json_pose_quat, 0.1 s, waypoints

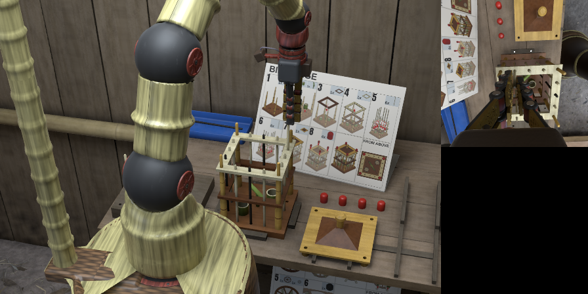R 576 -171 303, -1 0 -100, -100 7 1, 5. Base. Camera -889 -359 1261, 79 20 -58, 22 -97 -4
{"arm": {"position": [0.576, -0.171, 0.303], "rotation": [0.004, 0.682, -0.731, -0.001], "gripper": 0.005}, "base": [0.000, 0.000, 0.000]}

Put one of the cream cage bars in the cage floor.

{"arm": {"position": [0.575, -0.172, 0.232], "rotation": [0.000, 0.682, -0.731, -0.005], "gripper": 0.000}}
